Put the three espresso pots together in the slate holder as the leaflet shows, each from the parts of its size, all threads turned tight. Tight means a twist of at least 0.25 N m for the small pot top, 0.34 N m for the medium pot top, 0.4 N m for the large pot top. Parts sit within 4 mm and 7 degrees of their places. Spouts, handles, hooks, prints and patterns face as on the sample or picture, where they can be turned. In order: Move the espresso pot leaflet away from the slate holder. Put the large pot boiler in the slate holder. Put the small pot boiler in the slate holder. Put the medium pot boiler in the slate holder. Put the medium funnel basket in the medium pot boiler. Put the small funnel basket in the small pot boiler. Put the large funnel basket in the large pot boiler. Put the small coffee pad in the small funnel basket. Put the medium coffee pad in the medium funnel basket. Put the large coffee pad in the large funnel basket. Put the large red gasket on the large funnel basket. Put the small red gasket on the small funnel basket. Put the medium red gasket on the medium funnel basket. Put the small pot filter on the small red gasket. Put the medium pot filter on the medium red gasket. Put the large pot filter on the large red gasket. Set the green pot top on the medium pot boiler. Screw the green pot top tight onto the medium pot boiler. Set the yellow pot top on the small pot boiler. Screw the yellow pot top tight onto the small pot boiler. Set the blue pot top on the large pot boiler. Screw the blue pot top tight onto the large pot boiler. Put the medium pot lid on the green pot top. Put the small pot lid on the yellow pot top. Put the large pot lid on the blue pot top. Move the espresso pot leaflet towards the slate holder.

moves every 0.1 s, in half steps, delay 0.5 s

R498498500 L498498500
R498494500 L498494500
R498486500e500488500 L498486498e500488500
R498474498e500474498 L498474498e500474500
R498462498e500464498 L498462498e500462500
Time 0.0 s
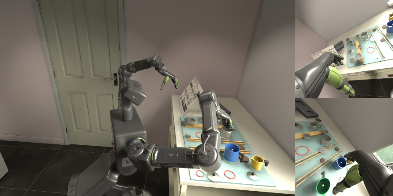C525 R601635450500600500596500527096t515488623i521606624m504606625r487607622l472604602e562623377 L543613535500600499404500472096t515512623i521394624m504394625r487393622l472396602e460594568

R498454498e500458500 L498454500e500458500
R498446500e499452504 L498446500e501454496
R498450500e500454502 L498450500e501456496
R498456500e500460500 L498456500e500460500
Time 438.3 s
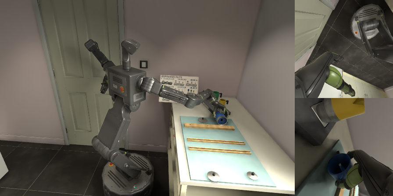C525 R655682553496581441600500494069t515506625i524590625m507591625r490540560l479540555e580633527 L395656636464530412505406467096t515512623i521394624m504394625r487393622l472396602e376557644

R498480500t501529497i499483500m500486499r500501499
R498474500504498500500t501535495i498480499m500483498r499502499
R498470498512496499500t501542491i498476498m499479496
R498472494518496499500t502545490i498475498m499478496
R498476496518496499500i498476498
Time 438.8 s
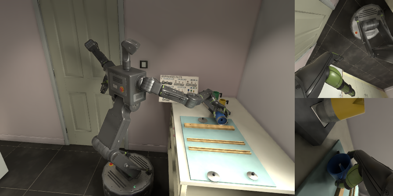C525 R655682553496581441600500494070t516506625i524591625m506591625r490541556l478542552e581631526 L395656636464530412505406466096t515512623i521394624m504394625r487393622l472396602e376557644

R498480496516496499500t502543491i498477498m499480496
R498482498516496499500t501542492i498478499m499480497
R498484496516496499500t501537493i498480499m500483497
R498484496518496499500t500534495i498482499m500484498
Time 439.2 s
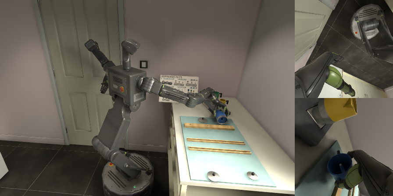C525 R655678553497584446600501496070t516505625i524590625m506590625r490543555l478542551e581630521 L396656636464530412505406467096t515512623i521394624m504394625r487393622l472396602e376557644

R496482496518496501500t500531496i498483500m500486498
R496482496516496501500t500530496
R498484496516496499500t500529497i499484500
R498488496516496499500m500486498
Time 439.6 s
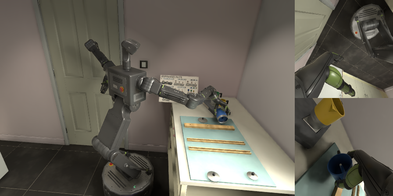C525 R655675552499591457600500499070t516506625i524590625m506590625r489543555l478542551e580628514 L396656636464530412505406466096t515512623i521394624m504394625r487393622l472396602e376557644

R498492496516496501500t501538494i498479499m500482497
R498494496516496501500t502543492i498478499m499480497
R498494496516496501500t502546490i498476498m499479496
R498492496518496501500
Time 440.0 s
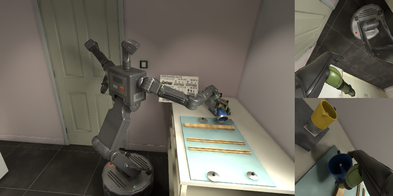C525 R655673552500595470600500502070t516505624i524590625m506591625r490543555l478542551e578626508 L396656636464530412505406466096t515512623i521394624m504394625r487393622l472396602e376557644

R498492494518496501500
R496494496516496501500t503544490i498477498
R498494496516496501500t503543491m500480496
R498494496516496501500t503540493i498479499m500481497
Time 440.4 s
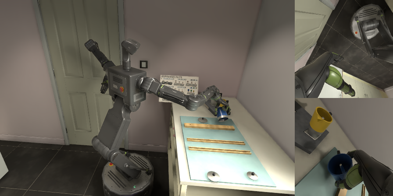C525 R655673552501598482600500506070t515505625i524590625m506590625r489543555l478542551e577625503 L396656636464530412505406466096t515512623i521394624m504394625r487393622l472396602e376557644

R498494496516496501500t503536494i498481499m500483497
R498492498516494501500t503533496i498483500m500485498
R498492496516496501500t503531496m500486498
R498494496516496503500t502530496i499484499
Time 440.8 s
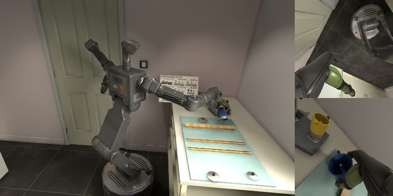C525 R655673551500600495600500509070t514506624i524590625m506591625r489543555l478542551e575623498 L396656636464530412505406466096t515512623i521394624m504394625r487393622l472396602e376557644

R498494494516496503500
R498494496518496501500t502539493i498479499m500481497
R498494496516496501500
R498494496516496503500m500482497
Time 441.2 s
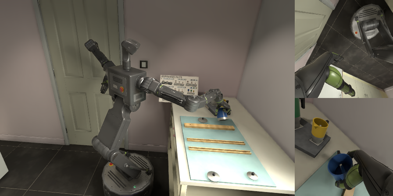C525 R655672551499600507599500513070t515505625i524590625m506591625r489543555l478542551e573622494 L396656636464530412505406466096t515512623i521394624m504394625r487393622l472396602e376557644

R498494496516496503500t503538494
R500494496516496503500
R500494496516496503500
R498496496516496503500
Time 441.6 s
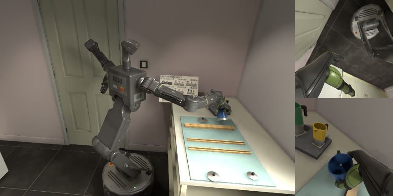C525 R655673551497598520599500516070t515505624i524590625m506591625r489543555l478542551e571620491 L396656636464530412505406466096t515512623i521394624m504394625r487393622l472396602e376557644

R498496496516496503500
R500494496516496503500
R498494496516496503500
R498496496516496503500
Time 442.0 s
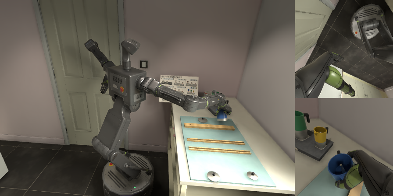C525 R655672550493594532598500519070t515505624i524590625m506591625r489543555l478542551e570620489 L396656636464530412505406466096t515512623i521394624m504394625r487393622l472396602e376557644

R500496496512496503500
R498496500506498502500
hold
hold
